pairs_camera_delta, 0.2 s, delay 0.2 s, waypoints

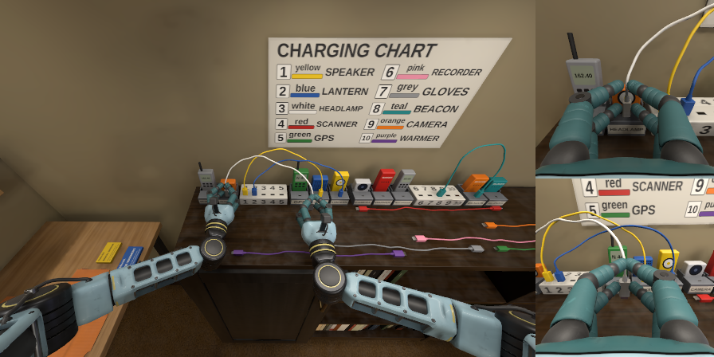R 128 69 611, 0 -68 73, 100 0 0, 0, tips 19 -3 131, 19 6 132, -19 13 131, -19 -14 130. L -142 38 702, 1 -69 73, 100 0 0, 3, tips 19 10 130, 19 -9 130, -19 -11 130, -19 17 130. Base. Head 0 43. Camera 577, 0 -73 -68

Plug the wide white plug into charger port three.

R: position x=-12 y=+0 z=+2 rotation rx=+0.1 ry=-0.4 rz=-0.4 thumb thumb_x=+0 thumb_y=+28 thumb_z=-20 index index_x=+0 index_y=-42 index_z=-36 middle middle_x=+0 middle_y=-40 middle_z=-30 ring ring_x=+0 ring_y=+39 ring_z=-27 | L: position x=-1 y=+19 z=-21 rotation rx=+0.1 ry=-0.1 rz=+0.1 grip=+15 thumb thumb_x=+0 thumb_y=+7 thumb_z=+1 index index_x=+0 index_y=-8 index_z=+1 middle middle_x=+0 middle_y=-7 middle_z=+1 ring ring_x=+0 ring_y=+0 ring_z=+0 | base forward=+0 left=+1 turn_left=+0.0 | head pan=+0.1 tilt=+0.0
